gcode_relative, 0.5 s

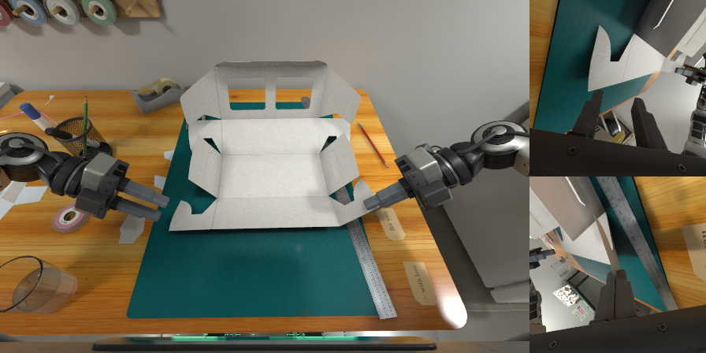R 325 -211 822, -17 77 -61, -21 -64 -74, 0. L 313 204 830, -13 -82 -56, 24 -57 79, 36. Base. Head 0 54. Camera 113 0 1214, 58 0 -81, 0 -100 0

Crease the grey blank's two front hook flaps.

T1 G91 G1 X5.0 Y0.8 Z3.0 A0.0 B4.0 C0.1 S0.0
T2 G91 G1 X2.6 Y22.6 Z6.3 A-3.8 B4.6 C0.5 S36.0
